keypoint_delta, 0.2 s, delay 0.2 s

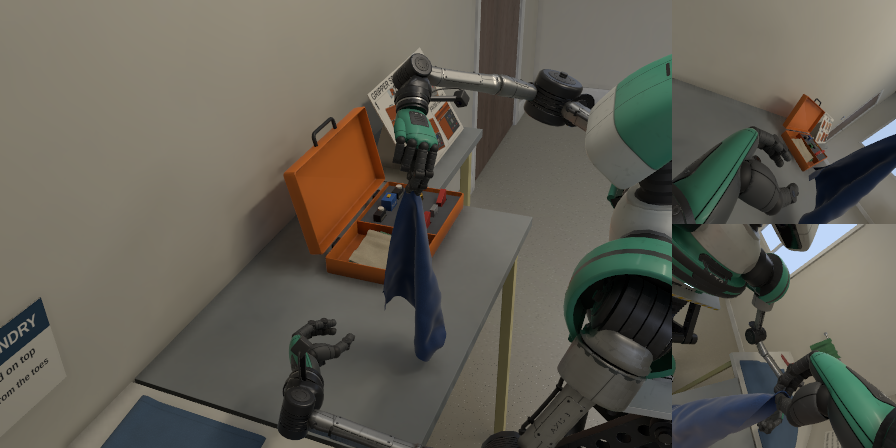R 98 653 1209, -26 91 -32, 23 -26 -94, 0, tips 16 43 122, 23 55 124, 6 54 123, -10 43 56, -22 42 51. L -50 867 1069, 71 15 69, 70 -3 -71, 31, tips 15 -24 124, 24 -70 125, 6 -69 125, -10 -40 66, -21 -39 60. Base. Camera 1838, -3 51 86, 100 6 0

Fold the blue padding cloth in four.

R502497499511501487518501490t501507497i499495498m500497499r500500500l500500500 L497529520513476484520474490t500499500i500500500m500500500r500500500l500500500 B500500500
